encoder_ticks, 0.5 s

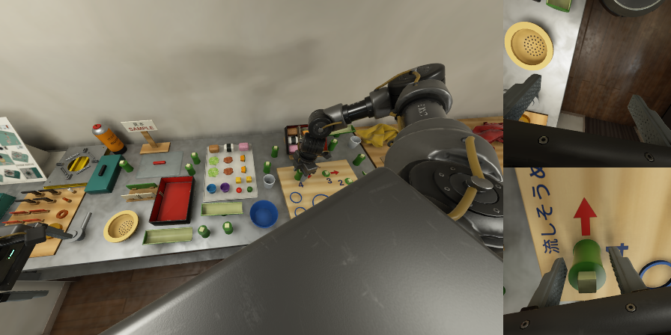R joints 84 63 -123 112 -54 -17 54, 373 -434 51, 0 0 -100, -98 17 0, 54. L joints 121 56 -128 135 -70 4 -126, 380 359 253, 0 0 -100, -94 35 0, 110. Torso joints 876. Base. Camera 113 -35 711, 50 -28 -82, -49 -87 0
3001,2770,644,3326,1433,1860,2666,54,3424,2680,594,3581,1251,2098,614,110,876,0,0,2048

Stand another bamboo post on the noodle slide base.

3045,2755,665,3379,1368,1870,2746,54,3424,2681,594,3580,1252,2098,612,110,876,0,0,2048
